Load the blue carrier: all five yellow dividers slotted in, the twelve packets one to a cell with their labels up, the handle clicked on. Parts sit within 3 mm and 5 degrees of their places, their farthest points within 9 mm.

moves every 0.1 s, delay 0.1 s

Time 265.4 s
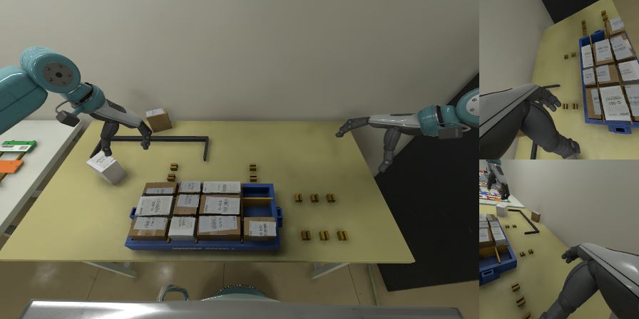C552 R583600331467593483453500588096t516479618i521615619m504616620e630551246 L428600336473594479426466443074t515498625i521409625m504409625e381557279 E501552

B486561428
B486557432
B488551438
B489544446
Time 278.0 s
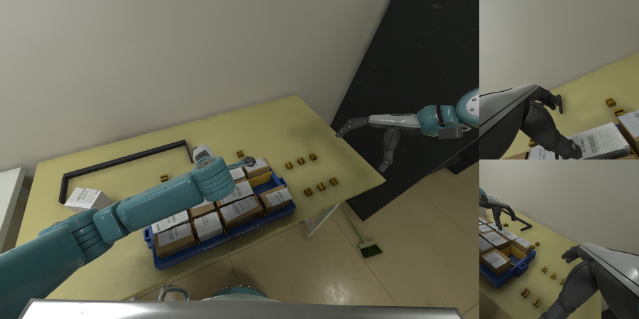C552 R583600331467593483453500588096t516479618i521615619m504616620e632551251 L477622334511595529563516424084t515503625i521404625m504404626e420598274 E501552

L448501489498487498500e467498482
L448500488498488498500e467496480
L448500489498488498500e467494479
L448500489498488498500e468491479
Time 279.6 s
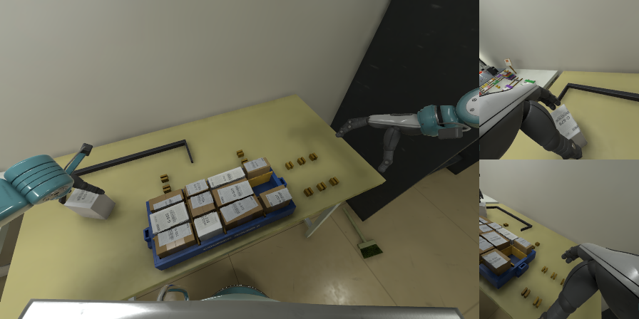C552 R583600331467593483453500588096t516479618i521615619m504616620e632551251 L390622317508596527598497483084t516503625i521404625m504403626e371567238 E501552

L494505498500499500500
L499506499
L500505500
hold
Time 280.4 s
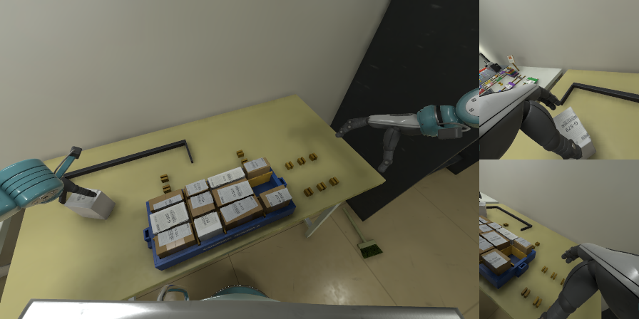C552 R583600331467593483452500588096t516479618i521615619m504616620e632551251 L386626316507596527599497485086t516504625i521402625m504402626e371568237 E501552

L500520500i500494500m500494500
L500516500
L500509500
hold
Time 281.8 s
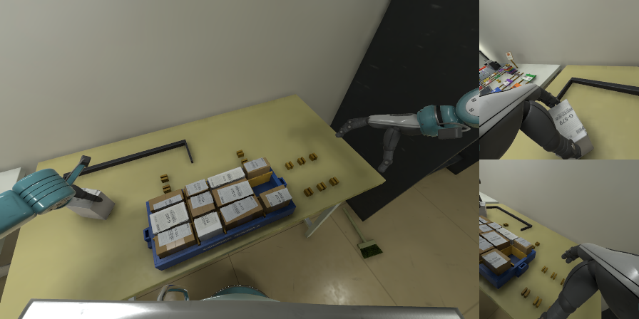C552 R583601331467593482453500588096t516479618i521615619m504616620e632551251 L386632316507596527599497485087t515503625i521398625m504404625e373573237 E501552

Lt500499500i501500500m500500499
Lt500492501i500504501m500501500
Lt500486501i500508502m500502500
Lt500485501i500507502m500504500
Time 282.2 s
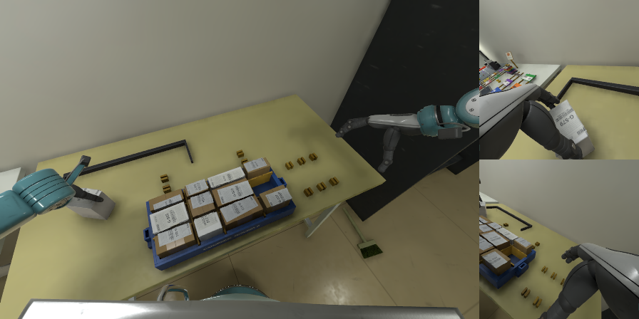C552 R583601331467593482453500588096t516479618i521615619m504616620e632551251 L386632316507596527599497485083t515502625i521401626m504406625e373573237 E501552

L500494500i500504501m500506500
L500482500m500507500
L503468500499501500500
L507456500499504500500e489473504
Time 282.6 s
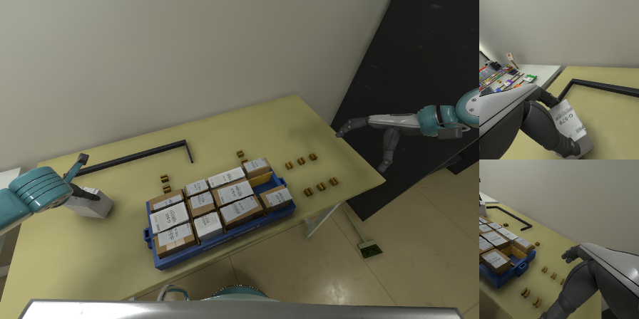C552 R583600331467593482452500588096t516479618i521615619m504616620e632551251 L387627316507596527599497485079t515499625i521404627m504406625e372569237 E501552

L516453502500509500500e490471506
L527457503499515500500e494479508
L537466504499521500500e499493509
L545477505499525500500e503506511
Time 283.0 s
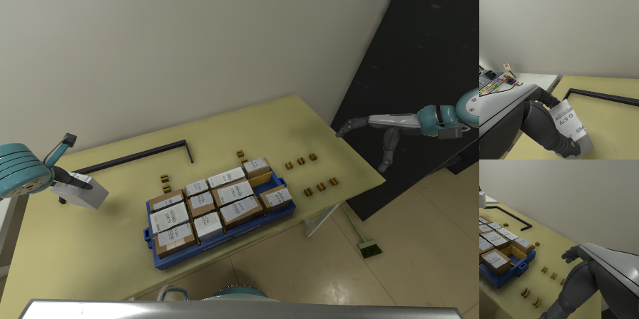C552 R583600331467593482453500588096t516479618i521615619m504616620e632551251 L396609317511596524595497469079t515499625i521404627m504406625e369561240 E501552

L549487506498527500500e507516514
L550494506499528501500e510521516
L551498506499528501500e512523517
L551500506499528500500e514522519
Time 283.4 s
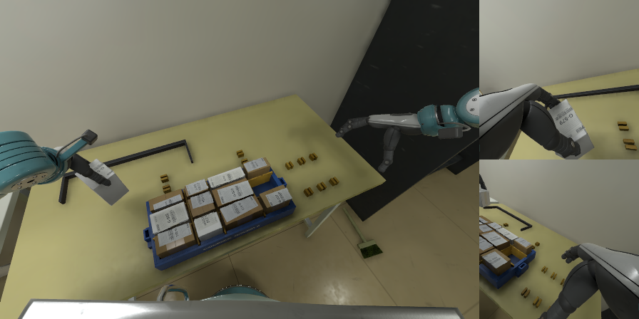C552 R583600331467593482452500588096t516479618i521615619m504616620e632551251 L417604318518597517575497434079t515499625i521404627m504406625e373569247 E501552

L551500506499528500500e515521521
L551500506499528500500e517520523
L551499506500528501500e520517525
L551499506500528501500
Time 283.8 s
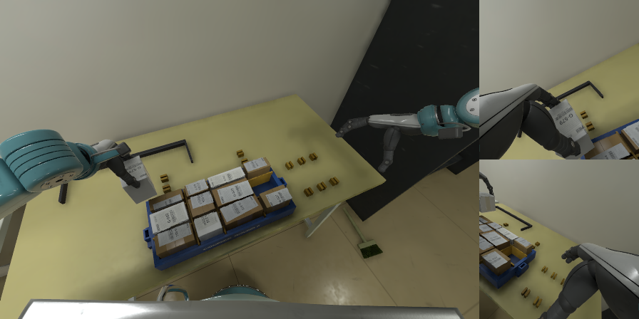C552 R583600331467593482452500588096t516479618i521615619m504616620e632551250 L439604320522597506542497409079t515499625i521404627m504406625e381578257 E501552

L551500506499528501500
L551500506499527501500
L551499506500527501500
L551499505501528500500
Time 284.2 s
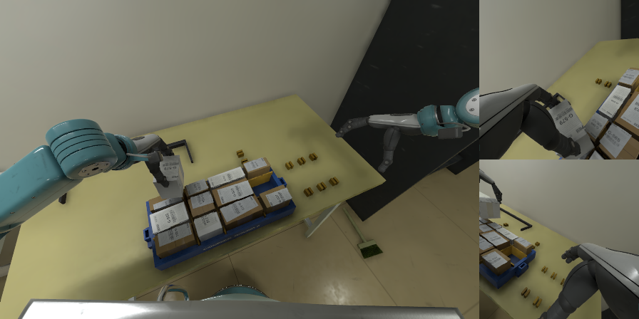C552 R583600331467593482452500588096t516479618i521615619m504616620e632551250 L461604322520598496501496400079t515499625i521404627m504406625e393583269 E501552

L551499505500528500500
L551499506500528501500
L552499506501528501500
L551499505501527501500
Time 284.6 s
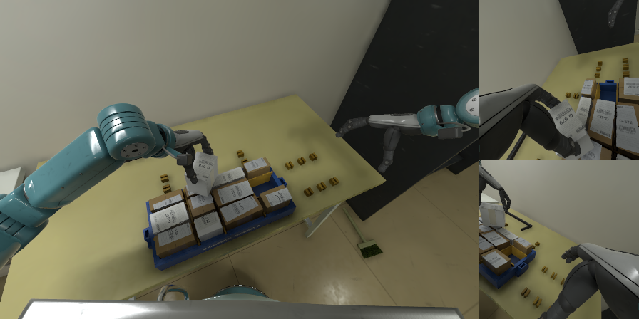C552 R583600331467593482452500588096t516479618i521615619m504616620e632551251 L484604324515598489460496408079t515499625i521404627m504406625e407585281 E501552

L551499505501527500500
L552499505501528500500
L551500505501528500500
L551499505501527500500
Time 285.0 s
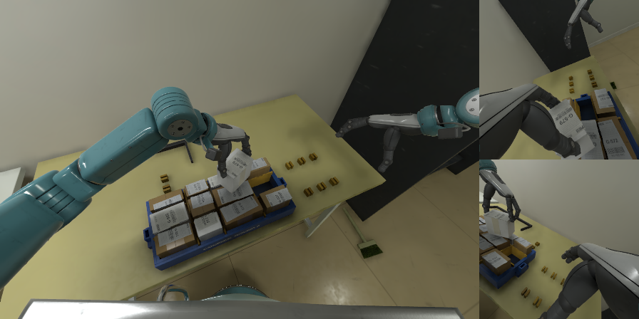C552 R583600331467593482452500588096t516479618i521615619m504616620e632551251 L506604325509599485426496432079t515499625i521404627m504406625e424582292 E501552

L545499504502524500500
L537499503502520500500
L524501502501513500500
L510504501
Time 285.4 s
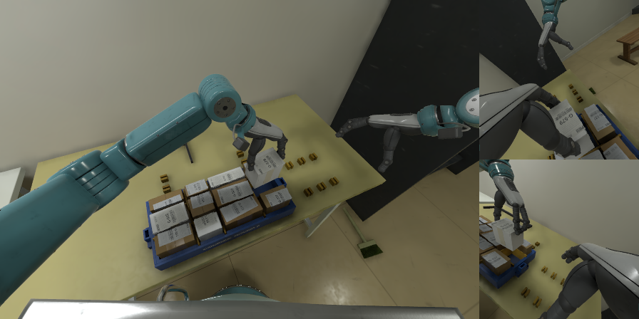C552 R583600331467593482452500588096t516479618i521615619m504616620e632551251 L524604327503599485408497460079t515499625i521404627m504406625e439577297 E501552

L501506500
L499505500
hold
hold
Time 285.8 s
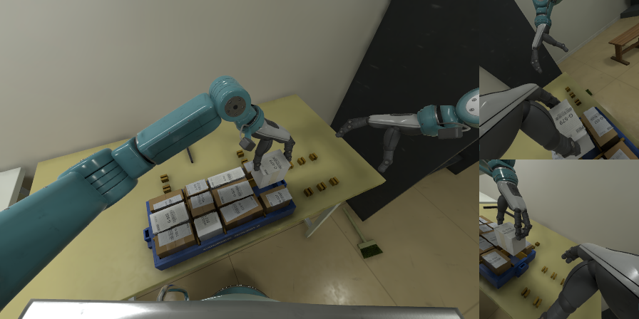C552 R583600331467593482452500588096t516479618i521615619m504616620e632551251 L525606327503599485407497462079t515499625i521404627m504406625e439578296 E501552

hold
L499500500
hold
L500507500501501500500
L499520501
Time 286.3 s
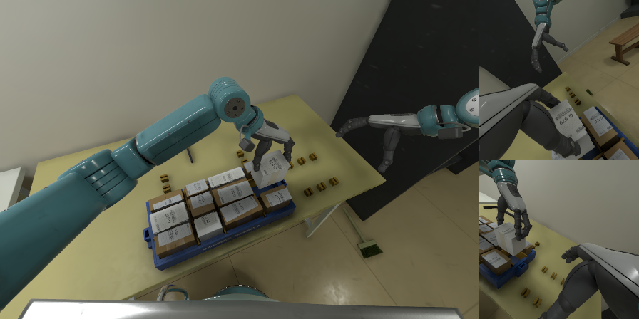C552 R583600331467593482453500588096t516479618i521615619m504616620e632551251 L525606327503599485407497462079t515499625i521404627m504406625e439579296 E501552

L499525501502501500500
L499521501
L500514500
L500508500
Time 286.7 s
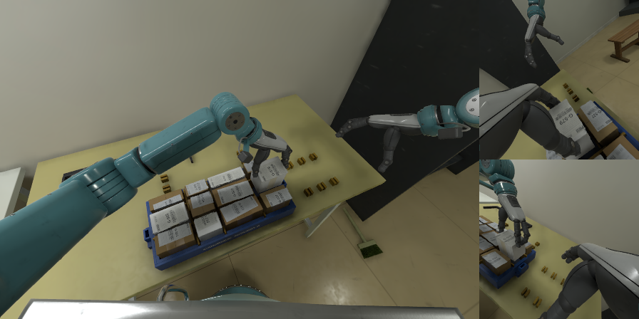C552 R583600331467593482453500588096t516479618i521615619m504616620e632551250 L525615327503599487407498463079t515499625i521404627m504406625e438583294 E501552

L500504497
L498503494
L498504495498500500500
L499506500496500500500
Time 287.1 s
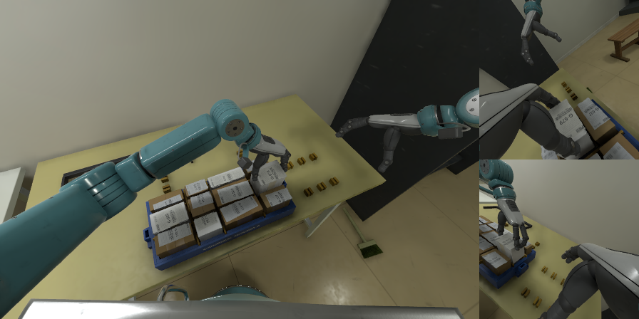C552 R583600331467593482452500588096t516479618i521615619m504616620e632551251 L524618326503599487407498463079t515499625i521404627m504406625e437584293 E501552

L500511506493500499500
L500516510491500499500
L500518510492500499500
L500516506494500499500
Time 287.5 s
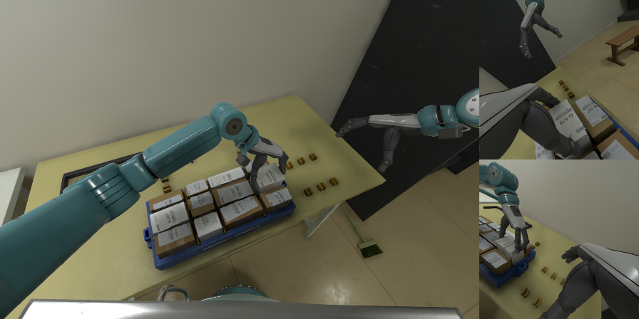C552 R583600331467593482453500588096t516479618i521615619m504616620e632551251 L524623328503597476407494464079t515499625i521404627m504406625e441584293 E501552

L499514503
L500510501
L500506500
hold
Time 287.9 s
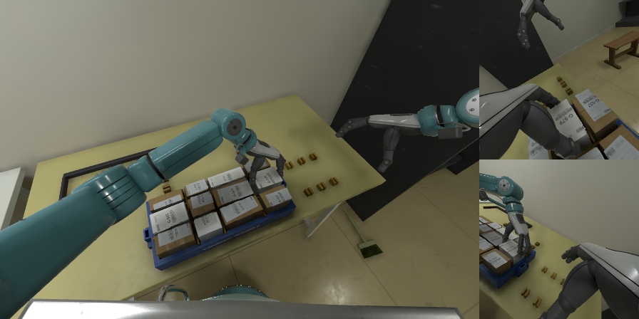C552 R583600331467593482452500588096t516479618i521615619m504616620e632551251 L524629329504596472407494464079t515499625i521404627m504406625e443585292 E501552

hold
L500500500
hold
Lt499495500i500502500m500504500
L500501500t499500500i500499500m500501500
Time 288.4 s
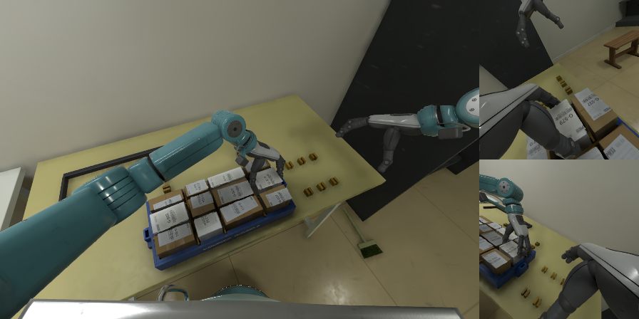C552 R583600331467593482453500588096t516479618i521615619m504616620e632551251 L524629329504596473407494464079t515499625i521404627m504406625e442585292 E501552

Lt500501500m500499500
hold
Lm500499500
Li500499500
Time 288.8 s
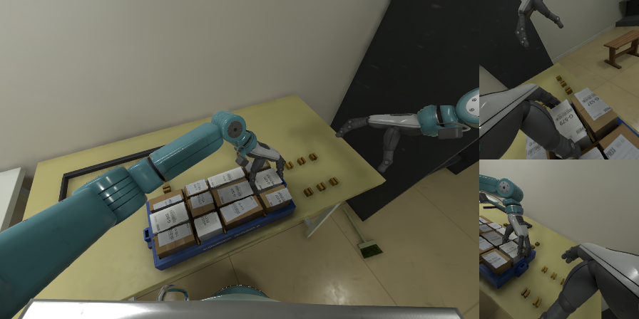C552 R583600331467593482452500588096t516479618i521615619m504616620e632551251 L524630329504596473407494464082t515501625i521404627m504405625e443585292 E501552

L499491500
L498476501500499500500
L487472503501495500500i500501500e482491506
L467482506502489500500t500503500i500498500m500496500
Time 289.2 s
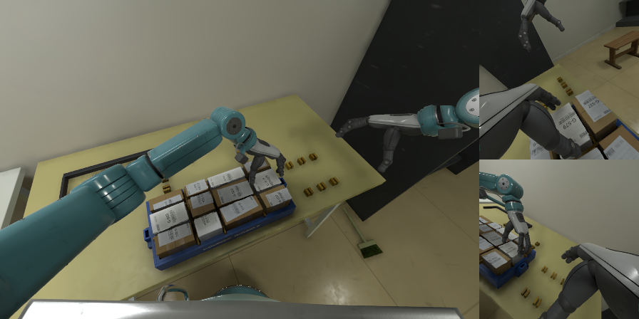C552 R583600331467593482452500588096t516479618i521615619m504616620e632551251 L523623329505596473407494463082t515501625i521403627m504404625e439583293 E501552

L452494509503485499500t500504500i500497499
L447503510503484499500i500498499
L447507510503484500500t500502499
L448507510503483500500
